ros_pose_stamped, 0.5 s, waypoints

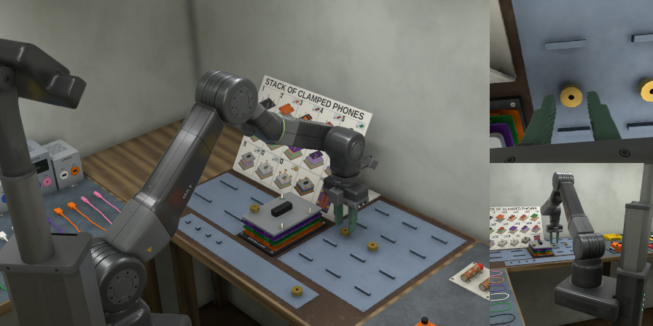R 514 -457 35, 0 0 -100, -66 -75 0, 33. Camera -1004 -496 1038, 87 16 -47, 15 -99 -7
pose: {position: {x: 0.5141, y: -0.4572, z: 0.0353}, orientation: {x: -0.936, y: 0.352, z: 0.000, w: 0.001}}
gripper: {position: 0.0334}

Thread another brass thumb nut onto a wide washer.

pose: {position: {x: 0.5138, y: -0.4562, z: 0.0150}, orientation: {x: -0.936, y: 0.352, z: 0.000, w: 0.001}}
